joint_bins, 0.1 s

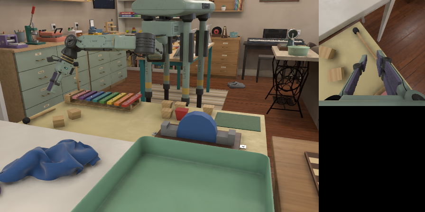R joints -29 104 88 110 103 71 -62, 758 -262 118, 48 -22 -85, -41 -91 0, 26. Torso joints 577. Base. Camera 1542 820 471, -80 -49 -34, -52 86 0

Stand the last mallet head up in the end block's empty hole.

136 128 130 112 119 136 129 54 128 128 128 128
